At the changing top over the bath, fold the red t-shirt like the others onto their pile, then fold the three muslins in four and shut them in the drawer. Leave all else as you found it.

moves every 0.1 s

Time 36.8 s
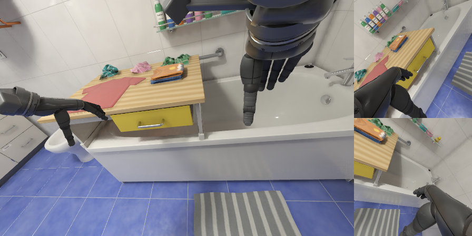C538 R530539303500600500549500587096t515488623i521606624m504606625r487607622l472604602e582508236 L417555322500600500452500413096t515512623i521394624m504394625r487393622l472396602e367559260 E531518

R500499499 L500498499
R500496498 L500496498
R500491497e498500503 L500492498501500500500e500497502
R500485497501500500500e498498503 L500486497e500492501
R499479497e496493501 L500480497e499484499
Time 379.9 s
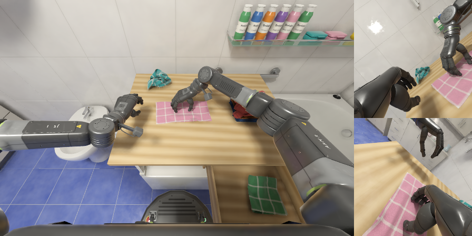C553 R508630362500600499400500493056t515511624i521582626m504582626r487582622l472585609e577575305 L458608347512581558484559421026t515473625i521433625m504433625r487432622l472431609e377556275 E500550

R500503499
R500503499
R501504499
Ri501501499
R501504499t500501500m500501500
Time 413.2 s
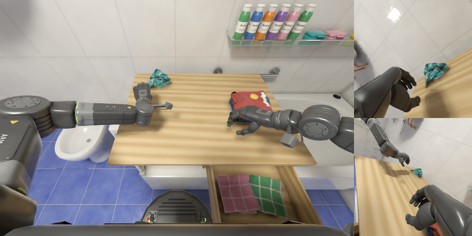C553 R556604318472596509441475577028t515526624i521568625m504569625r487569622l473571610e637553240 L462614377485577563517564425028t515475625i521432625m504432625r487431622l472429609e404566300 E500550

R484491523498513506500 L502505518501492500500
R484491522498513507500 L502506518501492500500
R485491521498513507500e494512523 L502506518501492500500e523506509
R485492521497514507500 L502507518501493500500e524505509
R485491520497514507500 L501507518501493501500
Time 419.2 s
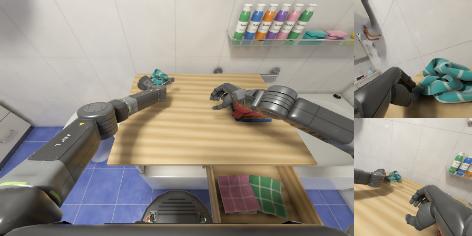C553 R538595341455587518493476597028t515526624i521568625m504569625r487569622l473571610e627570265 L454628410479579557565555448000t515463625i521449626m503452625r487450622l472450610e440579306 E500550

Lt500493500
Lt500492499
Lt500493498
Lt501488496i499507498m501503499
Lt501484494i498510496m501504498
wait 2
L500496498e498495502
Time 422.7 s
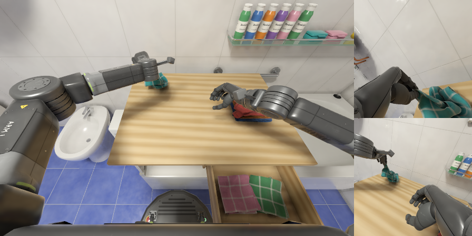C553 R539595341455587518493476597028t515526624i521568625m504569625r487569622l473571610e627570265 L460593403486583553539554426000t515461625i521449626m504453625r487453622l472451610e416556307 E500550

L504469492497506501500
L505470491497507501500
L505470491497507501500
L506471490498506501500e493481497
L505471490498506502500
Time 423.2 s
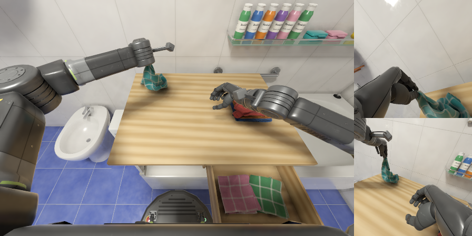C553 R539595341455587518493476597028t515526624i521568625m504569625r487569622l473571610e628569265 L463578399490586551530551419000t515461625i521449626m504453625r487453622l472451610e412548305 E500550

L506472489497506502500
L507472488497507501500
L508472486497507500500
L508473485498507500500
L508473484498507501500
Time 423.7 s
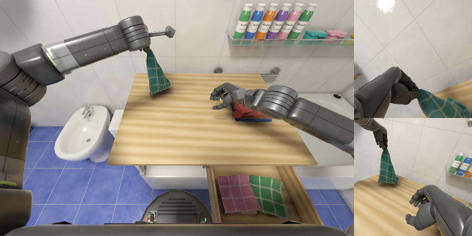C553 R539595341455587518493476597028t515526624i521568625m504569625r487569622l473571610e627570265 L468563393495588547518548414000t514461625i521449626m504453625r487453622l472451610e409541303 E500550

L509474484498507501500e496484496
L510474483497507501500
L510475482497507501500
L510475481497507501500
L510476481498506501500
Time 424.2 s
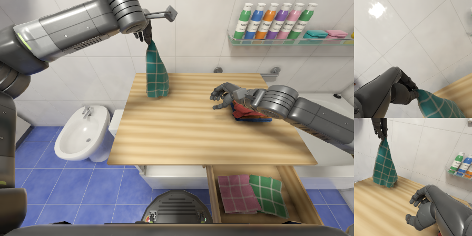C553 R538595341455587518493476597028t515526624i521568625m504569625r487569622l473571610e627569265 L473552385498590544507544411000t514461625i521449626m504453625r487453622l472451610e407533301 E500550

L510476481498507501500
L510477481498508500500
L510478481497508500500
L510479481497508500500e500486496
L510481482498507500500
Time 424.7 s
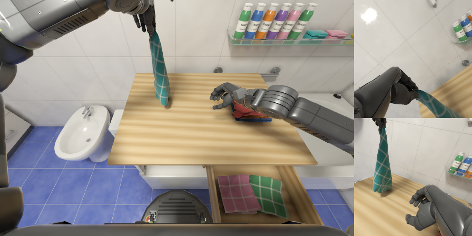C553 R539595341455587518493476597028t515526624i521568625m504569625r487569622l473571610e628569265 L479540375503592540493540409000t514461625i521449626m504453625r487453622l472451610e407527300 E500550

L508484483498506500500
L507488485498505500500
L505490489499504500500
L503493492499503500500
L502495494
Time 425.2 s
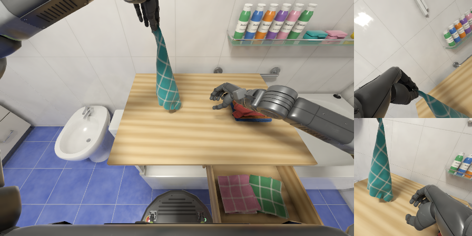C553 R539595342455587518493476597028t515526624i521568625m504569625r487569622l473571610e627570265 L483535369506593537486538408000t514461625i521449626m504453625r487453622l472451610e407524299 E500550

hold
hold
L499498499
hold
hold
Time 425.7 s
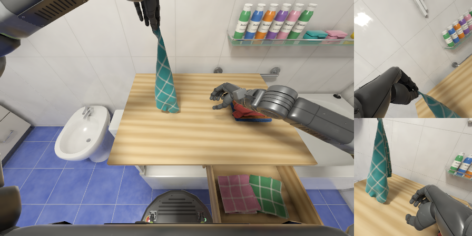C553 R539595342455587518493476597028t515526624i521568625m504569625r487569622l473571610e627570265 L483534368506593537485537408000t514461625i521449626m504453626r487453622l472451610e407524299 E500550

hold
hold
hold
hold
hold
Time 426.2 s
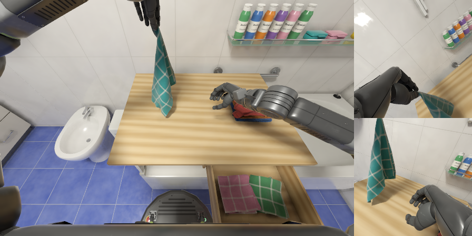C553 R539595341455587518493476597028t515526624i521568625m504569625r487569622l473571610e627570265 L483534368506593537485537408000t514461625i521449626m504453626r487453622l472451610e407524299 E500550

hold
L498499499
hold
hold
hold
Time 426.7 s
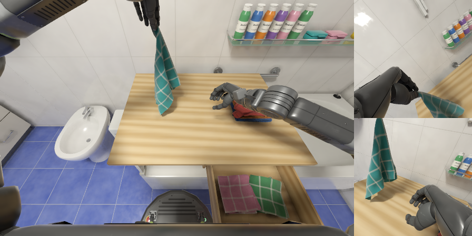C553 R539595341455587518493476597028t515526624i521568625m504569625r487569622l473571610e627570265 L483534368506593537486537408000t514461625i521449626m504453625r487453622l472451610e407524299 E500550

hold
hold
hold
hold
hold
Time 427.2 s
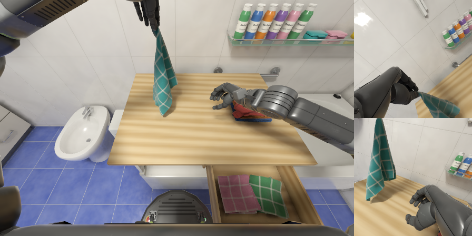C553 R539595341455587518493476597028t515526624i521568625m504569625r487569622l473571610e627570265 L483534368506593537486537408000t514461625i521449626m504453625r487453622l472451610e407524299 E500550

hold
hold
hold
hold
hold
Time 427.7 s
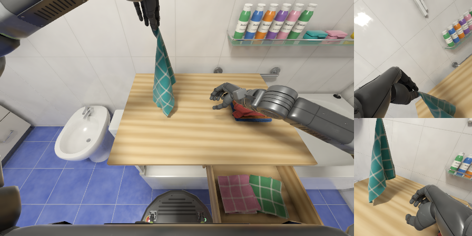C553 R539595341455587518493476597028t515526624i521568625m504569625r487569622l473571610e627570265 L483534368506593537486537408000t514461625i521449626m504453625r487453622l472451610e407524299 E500550

hold
hold
hold
hold
hold
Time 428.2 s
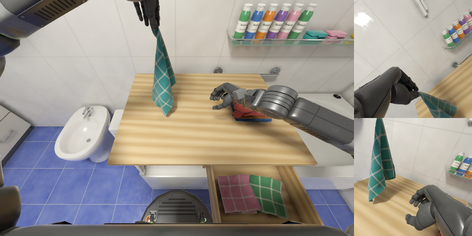C553 R539595341455587518493476597028t515526624i521568625m504569625r487569622l473571610e627570265 L483534368506593537486537408000t514461625i521449626m504453625r487453622l472451610e407524299 E500550

hold
hold
hold
hold
hold
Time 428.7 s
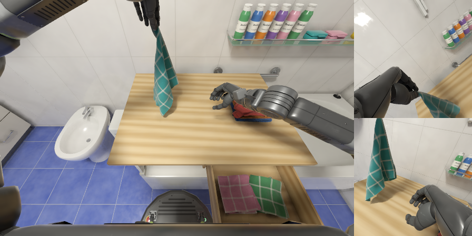C553 R539595341455587518493476597028t515526624i521568625m504569625r487569622l473571610e627570265 L483534368506593537486537408000t514461625i521449626m504453625r487453622l472451610e407524299 E500550

hold
hold
hold
hold
hold
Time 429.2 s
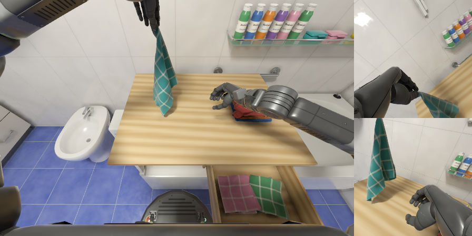C553 R539595341455587518493476597028t515526624i521568625m504569625r487569622l473571610e627570265 L483534368506593537486537408000t514461625i521449626m504453625r487453622l472451610e407524299 E500550

hold
hold
hold
hold
hold
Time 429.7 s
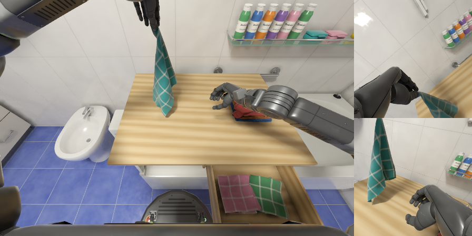C553 R539595341455587518493476597028t515526624i521568625m504569625r487569622l473571610e627570265 L483534368506593537486537408000t514461625i521449626m504453625r487453622l472451610e407524299 E500550

hold
hold
hold
hold
hold
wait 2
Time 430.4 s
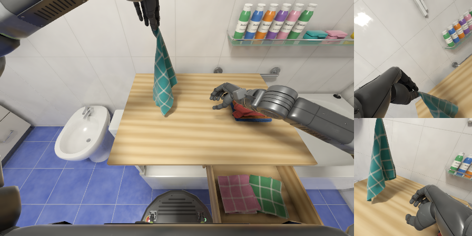C553 R539595341455587518493476597028t515526624i521568625m504569625r487569622l473571610e627570265 L483534368506593537486537408000t514461625i521449626m504453625r487453622l472451610e407524299 E500550

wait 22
R497498503499499502500
R494497509498499503500
R490496517496497505500
R485496523495496507500
R482495528494495508500
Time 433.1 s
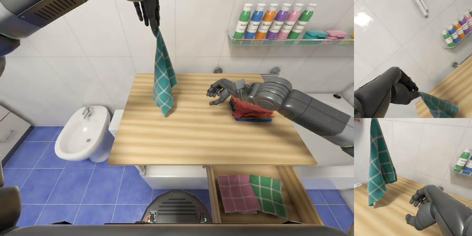C553 R535594348449585512491481598028t515526624i521568625m504569625r487569622l473571610e624571271 L483534368506593537486537408000t514461625i521449626m504453625r487453622l472451610e407524299 E500550

R480495529494495509500
R480496528494495509500e481503525 L499499498
R479497527494495509500e479502525
R479497527493495509500
R478498525493495509500
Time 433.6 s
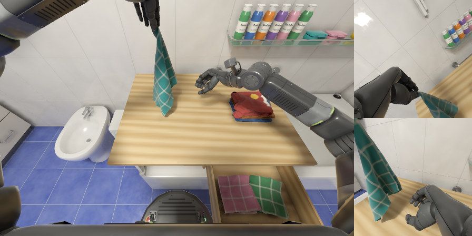C553 R525593361436577498485489598028t515526624i521568625m504569625r487569622l473571610e613573284 L483534368506593537486537408000t514461625i521449626m504453625r487453622l472451610e407524298 E500550

R476498525494495509500
R476498524494495509500
R476499522494495508500
R478499519495495507500
R483499513497496506500
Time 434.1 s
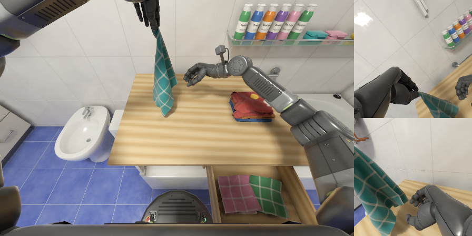C553 R512592373426564482475499597028t515526624i521568625m504569625r487569622l473571610e598576295 L483534368506593537486537408000t514461625i521449626m504453625r487453622l472451610e407524298 E500550

R489499508498498504500
R494500503
hold
R500498499500500500500
hold
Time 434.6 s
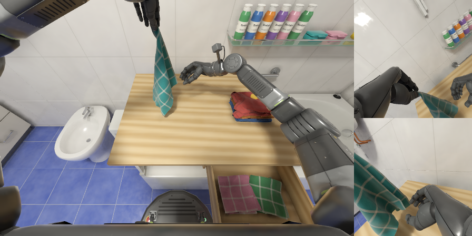C553 R509592376424561479473500596028t515526624i521568625m504569625r487569622l473571610e594577297 L483534368506593537486537408000t514461625i521449626m504453625r487453622l472451610e407524298 E500550

hold
hold
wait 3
R501499499
hold
hold
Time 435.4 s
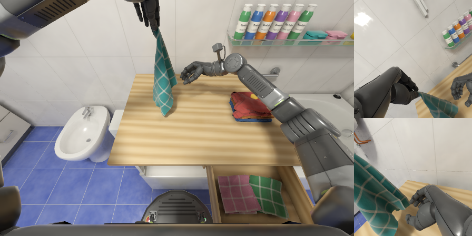C553 R509592376424561479473500596028t515526624i521568625m504569625r487569622l473571610e594577297 L483534368506593537486537408000t514461625i521449626m504453625r487453622l472451610e407524298 E500550

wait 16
R497499498
R493499498
R489500497
R487500496
R487501496
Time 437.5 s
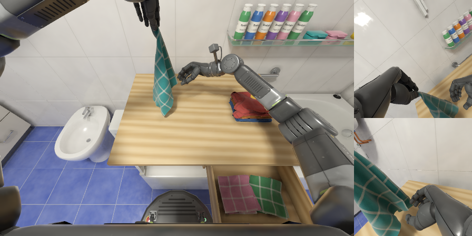C553 R505592375424561479473500596028t515526624i521568625m504569625r487569622l473571610e592577298 L483534368506593537486537408000t514461625i521449626m504453625r487453622l472451610e407524298 E500550

R487501496
R486501496
R486500496
R489500497
R492500498
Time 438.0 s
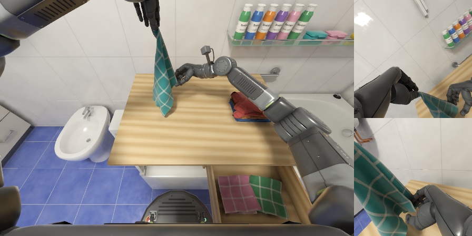C553 R499593374424561479473500596028t515526624i521568625m504569625r487569622l473571610e590578299 L483534368506593537486537408000t514461625i521449626m504453625r487453622l472451610e407524298 E500550

hold
R498499498
hold
hold
hold
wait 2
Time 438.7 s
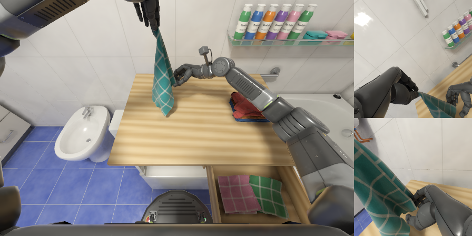C553 R497594374424561479473500596028t515526624i521568625m504569625r487569622l473571610e589578300 L483534368506593537486537408000t514461625i521449626m504453625r487453622l472451610e407524298 E500550

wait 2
Rt500504500i500496500m500496500r500496500l500496500
R500498500t500505500i500495500m500495500r500495500l500495500
R500498501i500495500r500495500l500495500
Rt500504500i500495500m500495500r500495500l500494500e500496502
R500499501t500504500i500495500m500495500r500495500l500494500
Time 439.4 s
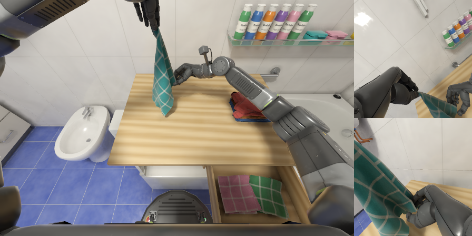C553 R497593374424561479473500596016t515531624i521562626m504562625r487563622l473564610e589578300 L483534368506593537486537408000t514461625i521449626m504453625r487453622l472451610e407524298 E500550

Ri500495500m500495500r500495500l500494500
R500499500t500504500i500495500m500495500r500494500l500494499
Rt500504500i500495500m500495500r500494500l500494499
Rt500504500i500494500m500495500r500494500l500494500
Rt500504500i500494500m500495500r500494500
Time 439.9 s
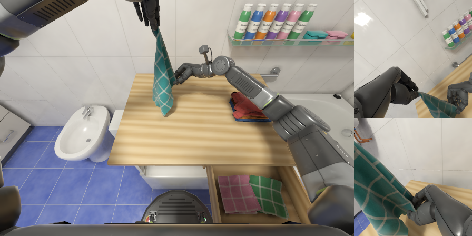C553 R498593375424561479473500596003t516537624i521554626m504555625r487554622l472555609e589577300 L483534368506593537486537408000t514461625i521449626m504453625r487453622l472451610e407524298 E500550

Rt499504500i500494500m500495500r500494500l500495500
Rt499504500i500494499m500495500r500494500l500495500
R500499499501500500500t500505500i500494498m500495500
Rt500507500m500495500
Rt501508499
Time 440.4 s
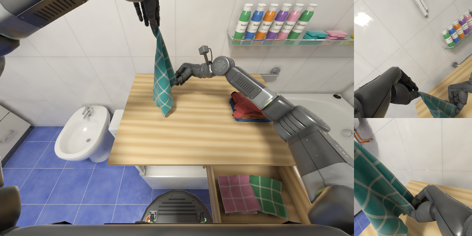C553 R497593375424562479473499596000t514538626i522551626m504549626r487548622l472549610e589577300 L483534368506593537486537408000t514461625i521449626m504453625r487453622l472451610e407524298 E500550

Rt501507498m500498499
Rt502512496i499492498m501497498
Rt502516494i499490496m501496497
hold
hold
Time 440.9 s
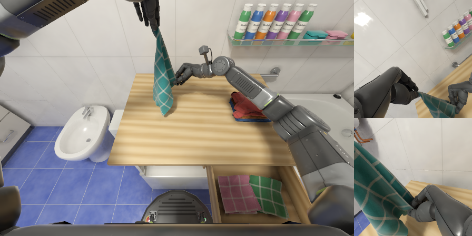C553 R498593375424562479473499596000t514539625i522549625m504548625r487547622l472549609e589577300 L483534368506593537486537408000t514461625i521449626m504453625r487453622l472451610e407524298 E500550

Rm500496498
hold
hold
hold
hold
hold
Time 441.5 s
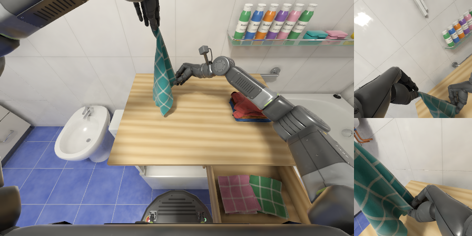C553 R498593375424562479473499596000t514539625i522548625m504547625r487547622l472549609e589577300 L483534368506593537486537408000t514461625i521449626m504453625r487453622l472451610e407524298 E500550

hold
hold
hold
hold
hold
hold
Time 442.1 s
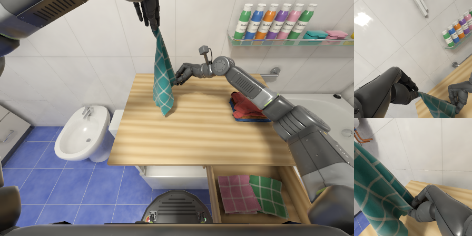C553 R498593375424562479473499596000t514539625i522548625m504547625r487547622l472549609e589577300 L483534368506593537486537408000t514461625i521449626m504453625r487453622l472451610e407524298 E500550

hold
R501498498500501499500 L499499498
R503497496501501498500 L498499497501501500500
R505496494502501497500 L498499496
R507495492503502497500 L497500495
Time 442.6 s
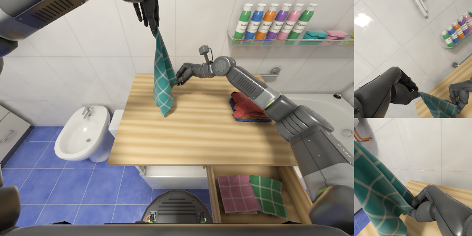C553 R499593374425563481474499597000t514539625i522548625m504547625r487547622l472549609e591576299 L483534367507592538485538409000t514461625i521449626m504453625r487453622l472451610e406524298 E500550

R509494491504502496500 L496500494
R510493490504502495500 L495501493500501500500
R511491489505503494500 L495501492
R512491488505503494500 L494502492
R513490487505503494500 L494502492499501500500
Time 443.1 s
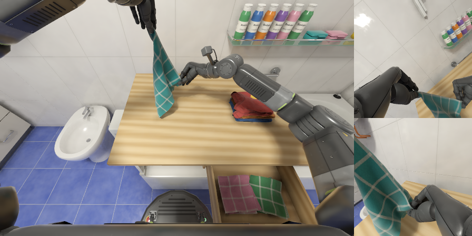C553 R504590369430571489479493597000t514539625i522548625m504547625r487547622l472549609e599573296 L480535364507592538484538409000t514461625i521449626m504453625r487453622l472451610e402526296 E500550

R513490487505503493500 L495502491
R512489487505503493500 L495502491500501500500
R511489488505503494500 L494503491500501500500
R511489488505503494500 L494503492500502500500
R511488489505503493500 L494503492
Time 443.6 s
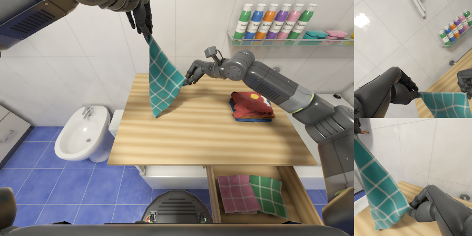C553 R511585364439579500483487598000t514539625i522548625m504547625r487547622l472549609e606569293 L477537361508593537482538409000t514461625i521449626m504453625r487453622l472451610e398527294 E500550

R511487489505502492500 L494503492
R511487489505501493500 L494504491
R512487489505501493500 L494504491499501500500
R511485489505501493500 L495504491
R511484489506501492500 L494505492
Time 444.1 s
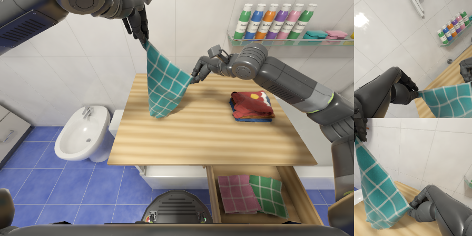C553 R517579359449586509484480597000t514539625i522548625m504547625r487547622l472549609e610564290 L475540357508593536480537409000t514461625i521449626m504453625r487453622l472451610e394529292 E500550

R510485490505501492500 L494505492500501501500
R509484490505502493500 L494505492
R509484490505502493500 L495506492499501500500e491501493
R509483489505501492500 L495507492499501500500
R507483490505501492500 L496506491
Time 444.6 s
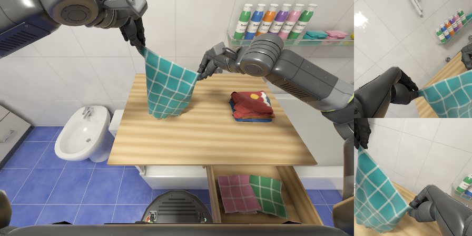C553 R523572355462590519483473595000t514539625i522548625m504547625r487547622l472549609e613559289 L472543353508593535479536409000t514461625i521449626m504453626r487453622l472451610e390530289 E500550

R506484490505501493500e503486499 L496507491
R506484490504501492500 L496507492500501500500
R506483490503500492500 L496507492499501500500
R504482490503500492500 L497508492
R504482491504500491500 L497508492
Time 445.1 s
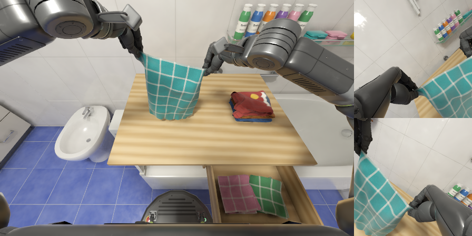C553 R526564351474593526480469593000t514539625i522548625m504547625r487547622l472549609e614552289 L470548350509594534478535409000t514461625i521449626m504453626r487453622l472451610e387533287 E500550

R504483491504500491500 L497508492
R504483491503500492500 L497508493499501500500
R503485492502500493500 L498508493
R502486494502500494500 L499507494
R501489495502500496500 L499505495
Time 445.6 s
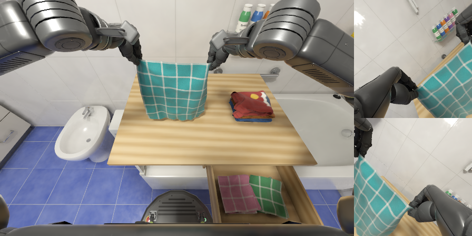C553 R529556347487594531476467591000t514539625i522548625m504547625r487547622l472549609e613546290 L469552347509594533477535409000t514461625i521449626m504453626r487453622l472451610e385535285 E500550

R501491495502500497500 L499504496
R500494496501500497500
R500496497 L500501498
L500500498
hold
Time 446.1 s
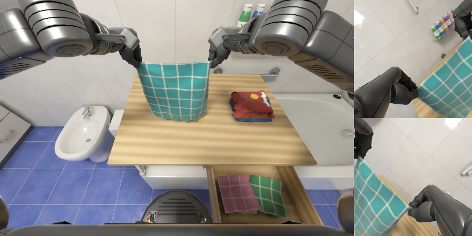C553 R529554346491594533475466591000t514540625i522548625m504547625r487547622l472549609e612544291 L469554346509594533477534409000t514461625i521449626m504453626r487453622l472451610e385536284 E500550

hold
hold
R500498499
L501498499
hold
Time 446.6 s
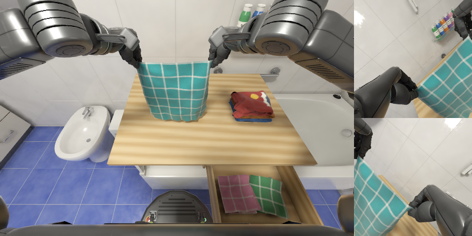C553 R529554346491594533475466591000t514540625i522548625m504547625r487547622l472549609e612544291 L469554346509594533477534409000t514461625i521449626m504453626r487453622l472451610e385536284 E500550

hold
hold
hold
hold
hold
